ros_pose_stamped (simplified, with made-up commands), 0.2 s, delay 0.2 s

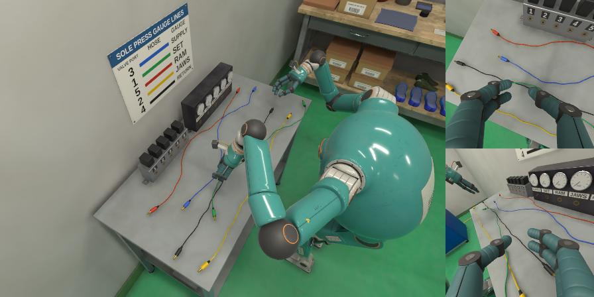R 463 -142 154, 33 83 -44, 83 -48 -28, 25, tips 0 -22 146, 12 21 146, -12 21 146. L 426 377 170, 37 23 -90, 41 -91 -7, 26, tips 0 23 146, 12 -21 147, -12 -21 147. Base. Camera 119 792 945, 36 -51 -78, -81 -58 1
right_pose: {position: {x: 0.4626, y: -0.1417, z: 0.1543}, orientation: {x: -0.768, y: -0.362, z: -0.385, w: 0.362}}
right_gripper: {position: 0.0253}
right_thumb: {thumb_x: 0.0000, thumb_y: -0.0218, thumb_z: 0.1456}
right_index: {index_x: 0.0115, index_y: 0.0206, index_z: 0.1464}
right_middle: {middle_x: -0.0115, middle_y: 0.0206, middle_z: 0.1464}
left_pose: {position: {x: 0.4257, y: 0.3767, z: 0.1695}, orientation: {x: -0.955, y: -0.196, z: -0.208, w: 0.079}}
left_gripper: {position: 0.0265}
left_thumb: {thumb_x: 0.0000, thumb_y: 0.0226, thumb_z: 0.1455}
left_index: {index_x: 0.0115, index_y: -0.0210, index_z: 0.1468}
left_middle: {middle_x: -0.0115, middle_y: -0.0210, middle_z: 0.1468}
base: {forward: 0.0000, left: 0.0000, turn_left: 0.000}

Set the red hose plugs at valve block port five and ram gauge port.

right_pose: {position: {x: 0.4625, y: -0.1416, z: 0.1549}, orientation: {x: -0.768, y: -0.362, z: -0.385, w: 0.362}}
right_gripper: {position: 0.0261}
right_thumb: {thumb_x: 0.0000, thumb_y: -0.0221, thumb_z: 0.1457}
right_index: {index_x: 0.0115, index_y: 0.0207, index_z: 0.1464}
right_middle: {middle_x: -0.0115, middle_y: 0.0207, middle_z: 0.1464}
left_pose: {position: {x: 0.4309, y: 0.4360, z: 0.1526}, orientation: {x: -0.908, y: -0.278, z: -0.248, w: 0.194}}
left_gripper: {position: 0.0263}
left_thumb: {thumb_x: 0.0000, thumb_y: 0.0220, thumb_z: 0.1457}
left_index: {index_x: 0.0115, index_y: -0.0211, index_z: 0.1470}
left_middle: {middle_x: -0.0115, middle_y: -0.0211, middle_z: 0.1470}
